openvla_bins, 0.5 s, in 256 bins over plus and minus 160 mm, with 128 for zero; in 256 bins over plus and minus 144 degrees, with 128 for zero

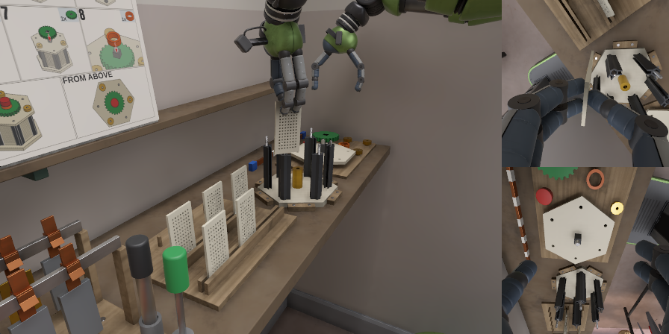R 236 -226 965, -4 98 17, 94 10 -32, 100, tips 0 -59 145, 12 58 147, -12 57 146. L 67 -112 633, 13 94 31, -33 -25 91, 0, tips 0 9 145, 12 -7 146, -12 -7 146. Base. Camera 351, -3 -93 -36

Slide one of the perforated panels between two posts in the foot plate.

128 128 128 128 128 128 202 128 128 128 128 128 128 128 128 128 179 86 194 130 172 145 0 128 128 128 128 128 128 128 128 128 128 128 128
